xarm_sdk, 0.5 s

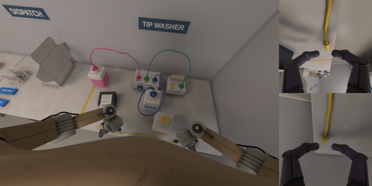R 175 -327 836, 3 -53 -85, 100 5 0, 28, tips 0 -23 130, 0 22 131. L 215 276 837, 6 55 -83, -100 10 -1, 28, tips 0 22 130, 0 -22 131. Base. Head 6 60. Camera 79 6 1582, 49 5 -87, 10 -100 0
right.set_servo_cartesian([175.1, -326.9, 836.3, 179.7, 32.1, 92.6])
right.set_gripper_position(188)
right.move_thumb(0.0, -22.7, 129.8)
right.move_index(0.0, 21.9, 130.9)
left.set_servo_cartesian([215.3, 275.8, 836.6, -179.1, 33.9, -95.1])
left.set_gripper_position(186)
left.move_thumb(0.0, 22.4, 129.9)
left.move_index(0.0, -21.8, 130.8)
base.move(0.0, 0.0, 0.0)
head.move(5.7, 60.1)

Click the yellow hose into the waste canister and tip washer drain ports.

right.set_servo_cartesian([173.4, -323.5, 817.7, 179.8, 32.0, 93.2])
right.set_gripper_position(187)
right.move_thumb(0.0, -22.1, 129.8)
right.move_index(0.0, 20.9, 129.9)
left.set_servo_cartesian([211.0, 274.9, 818.1, -179.6, 35.1, -94.8])
left.set_gripper_position(178)
left.move_thumb(0.0, 21.4, 129.9)
left.move_index(0.0, -20.7, 130.8)
base.move(0.1, -0.2, 0.0)
head.move(5.7, 60.0)
